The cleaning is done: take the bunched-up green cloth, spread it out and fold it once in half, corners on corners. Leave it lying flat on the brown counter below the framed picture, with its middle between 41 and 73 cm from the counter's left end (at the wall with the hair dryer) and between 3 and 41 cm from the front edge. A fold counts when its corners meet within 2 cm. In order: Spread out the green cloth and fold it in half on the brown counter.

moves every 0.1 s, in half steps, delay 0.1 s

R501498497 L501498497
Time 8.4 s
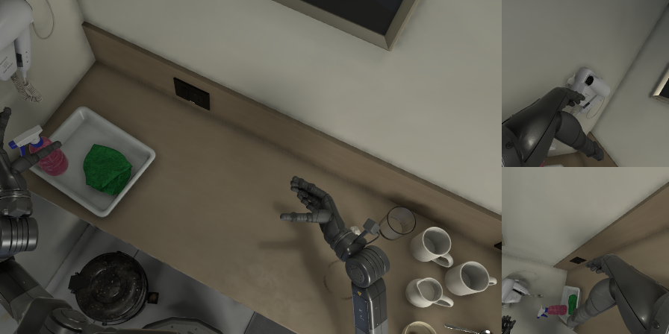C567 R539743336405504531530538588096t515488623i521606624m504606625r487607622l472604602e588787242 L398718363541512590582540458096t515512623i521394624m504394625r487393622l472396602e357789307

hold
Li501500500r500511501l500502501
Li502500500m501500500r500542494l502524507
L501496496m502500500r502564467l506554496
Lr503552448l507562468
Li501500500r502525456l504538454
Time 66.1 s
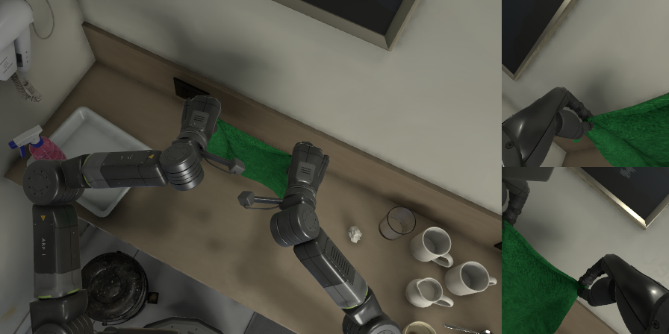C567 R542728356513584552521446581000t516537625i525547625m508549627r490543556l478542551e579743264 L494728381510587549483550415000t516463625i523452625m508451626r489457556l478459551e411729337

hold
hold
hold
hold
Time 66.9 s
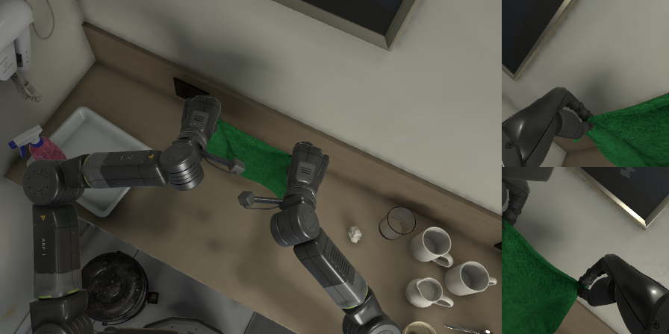C567 R542728356513584552521446581000t516537625i525547625m508549627r490543556l478542551e579743264 L494728381510587549483550415000t516463625i523452625m508451626r489457556l478459551e411729337

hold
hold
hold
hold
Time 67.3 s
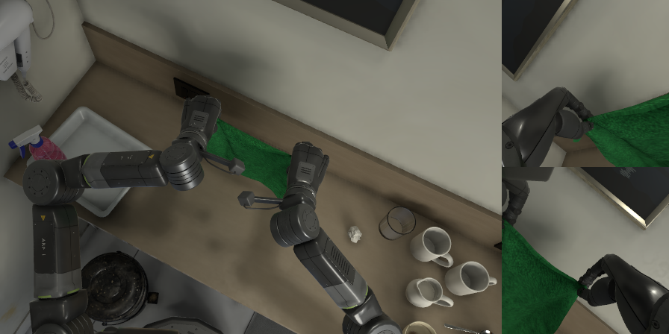C567 R542728356513584552521446581000t516537625i525547625m508549627r490543556l478542551e579743264 L494728381510587549483550415000t516463625i523452625m508451626r489457556l478459551e411729337

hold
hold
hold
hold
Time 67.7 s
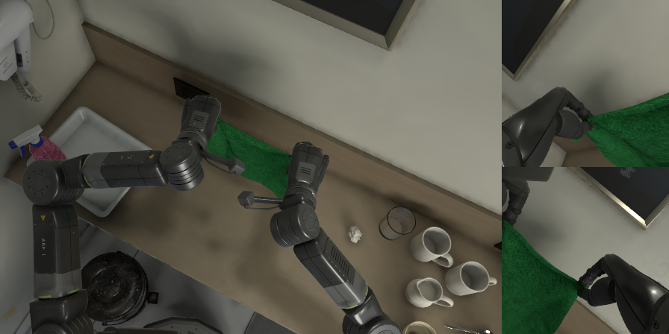C567 R542728356513584552521446581000t516537625i525547625m508549627r490543556l478542551e579743264 L494728381510587549483550415000t516463625i523452625m508451626r489457556l478459551e411729337

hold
R506500511 L503500509504514499500
R513504525498500501500 L511504524508526497500
R526514552 L521514552508534497500
R532522571502500499500 L530524572508536497500
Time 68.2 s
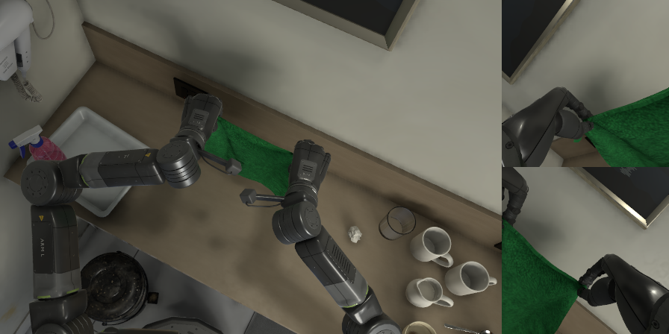C567 R544728358513584552521446582000t516537625i525547625m508549627r490543556l478542551e578743264 L495728383515586550476552418000t516463625i523452625m508451626r489457556l478459551e409731338

R543532584504500499500 L538534586506536498500e500540513
R543540584506500498500 L540540586506536498500e504540511
R535544562508500497500 L530542566505536496500
R517548530 L514548533505534496500
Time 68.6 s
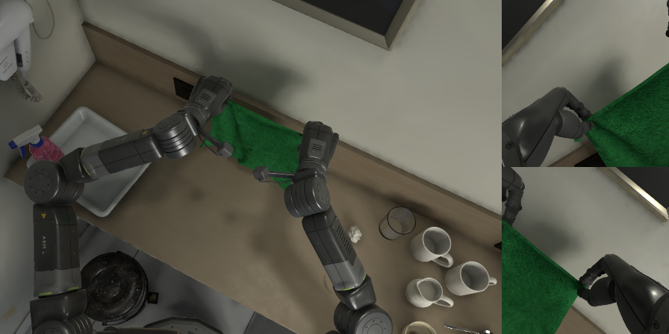C567 R551734374514584553521446581000t516537625i525547625m508549627r490543556l478542551e575746269 L502734398527584547458555427000t516463625i523452625m508451626r489457556l478459551e408738340

R493550481502500499500e516542492 L490550484501522497500
R473554444496500501500 L471554444496510501500
R458556415492500503500 L458556415493502505500e439522490
R455556406491500503500 L455556406492500507500e435518485
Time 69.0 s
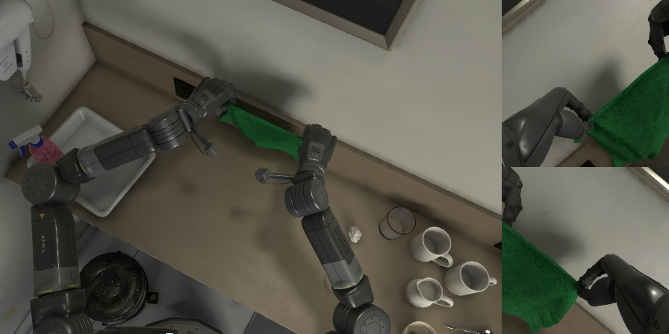C567 R551745374514583554521445581000t516537625i525547625m508549627r490543556l478542551e577754268 L502745399535583543448555435000t516463625i523452625m508451626r489457556l478459551e401746341

R452564405489500504500 L454562404492500507500e436518483
R454570408488500502500 L456570408490500508500e443520483
R455574412488500502500 L457574411490500508500
R457576411488500502500 L457578411490500508500
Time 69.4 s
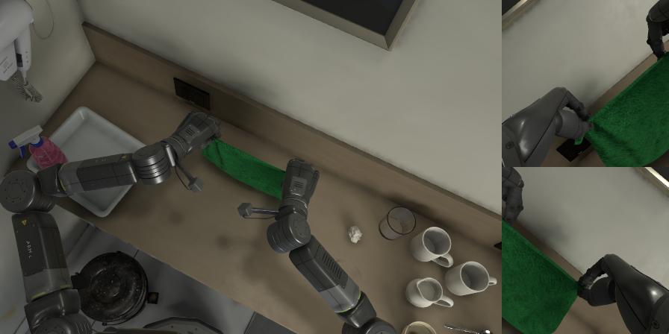C567 R542757356512586549522450584000t516537625i525547625m508549627r490543556l478542551e583760261 L493757380532586539446550433000t516463625i523452625m508451626r489457556l478459551e389750337

R458580413487500505500 L458582415490500508500
R459584417489500504500 L460584419490500508500
R462588425488500502500 L462588425490500508500
R465594428488500502500 L464592426492500507500
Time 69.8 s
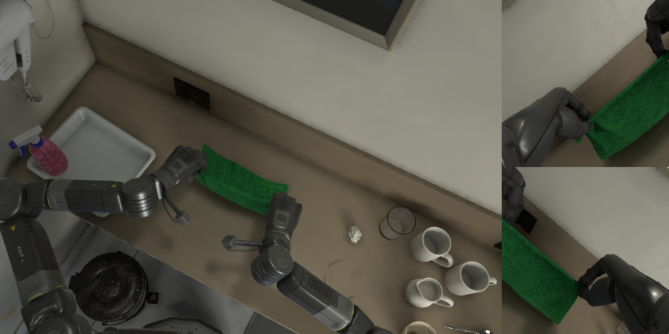C567 R533773340510590543523456587000t516537625i525547625m508549627r490543556l478542551e586766256 L485773364528590534444544430000t516463625i523452625m508451626r489457556l478459551e380755334

R466594431488500502500 L466594431492500507500e475526484
R468594435489500504500 L468594435492500507500
R470590441488500502500 L472588440490500508500
R474580448490500502500 L474580448492500507500
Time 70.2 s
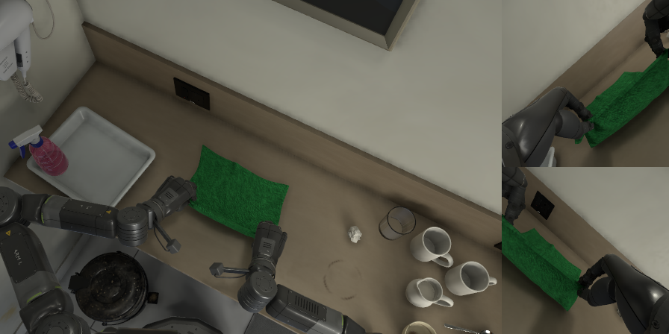C567 R527792326509593536523463590000t516537625i525547625m508549627r490543556l478542551e586775253 L478792351524593529442537428000t516464625i523452625m508451626r489457556l478459551e374761330

R478562457492500501500e493542492 L480562458493500505500
R484546468494500502500 L485546471495500504500
R491526480 L492526484
R497516491498500501500 L497516491499500503500
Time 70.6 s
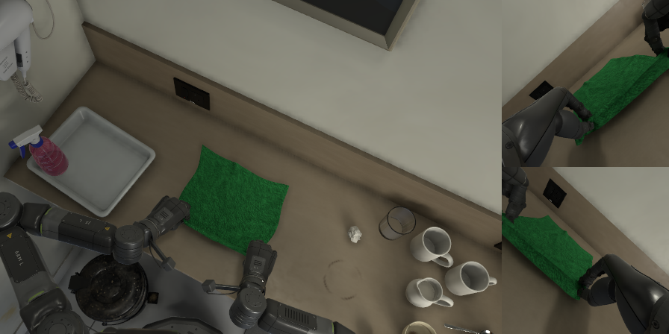C567 R522805317508595531524468592000t516537625i525547625m508549627r490543556l478542551e585783251 L473805342520595525441532426000t516464625i523452625m508451626r489457556l478459551e371766328

R499506496498500501500
L501500497
hold
hold
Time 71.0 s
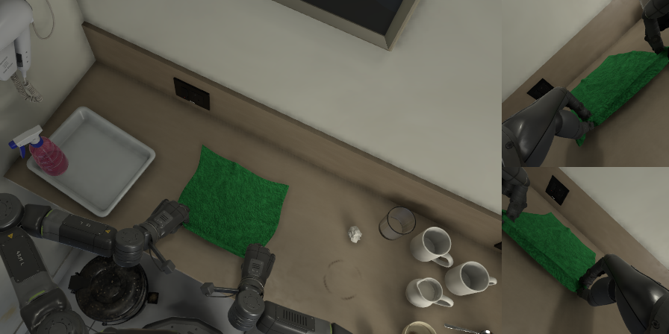C567 R521807316508595530524469592000t516537625i525547625m508549627r490543556l478542551e585784251 L473807341519595524441531426000t516464625i523452625m508451626r489457556l478459551e371767328

hold
R503484503 L501484502
R507468512 L503466509
R511442526 L509442524
R516424537 L516424539e510460511
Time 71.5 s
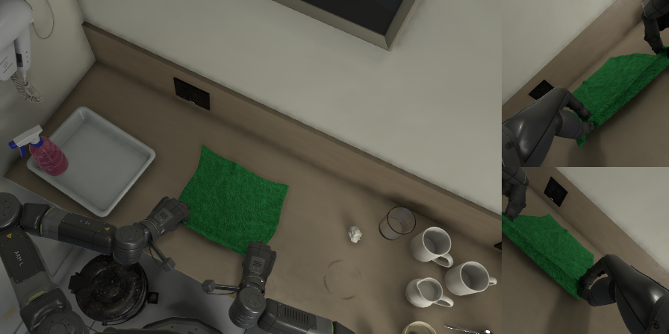C567 R522804318508595530524469592000t516537625i525548625m508549627r490543556l478542551e585783252 L473804343519595524441531426000t516464625i523452625m508451626r489457556l478459551e371766328

R523414551 L522414554
R527416563 L526414565
R534428575 L532428576
R535444583 L535444583
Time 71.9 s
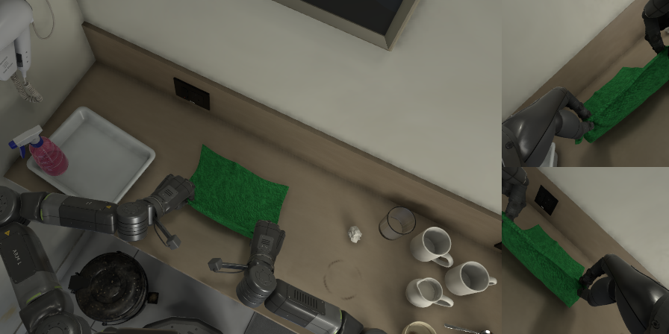C567 R527788329508595529524470592000t516537625i525548625m508549627r490543556l478542551e585773256 L478788354519595524441531426000t516464625i523452625m508451626r489457556l478459551e374759331

R539472588 L535472590
R538500586 L535498590e537498519
R537530584 L534528588
R535548579 L532546582
